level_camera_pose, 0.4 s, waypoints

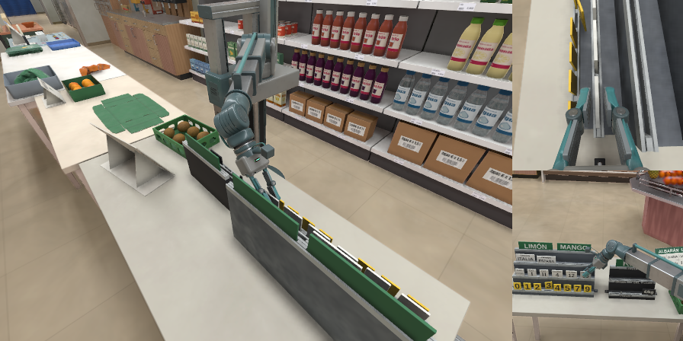R 24 467 447, 43 76 -49, -75 -1 -66, 17. Camera 594, -2 64 77, 100 3 0
R506617362543576451425499434017

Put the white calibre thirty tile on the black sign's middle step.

R506617362543576451425500434001
